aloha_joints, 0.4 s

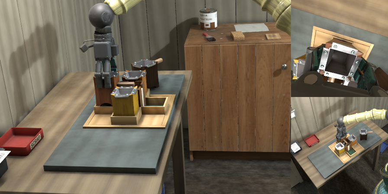R joints 139 39 27 93 -49 -64 40, 791 -362 140, 2 7 -100, -28 -96 -7, 80. Torso joints 518. Camera 776 1277 727, -7 -92 -38, -99 10 -8
[2.433, 0.686, 0.471, 1.623, -0.850, -1.119, 0.697, 0.72, 0.518]

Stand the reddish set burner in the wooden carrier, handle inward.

[2.413, 0.640, 0.451, 1.621, -0.869, -1.113, 0.721, 0.61, 0.518]
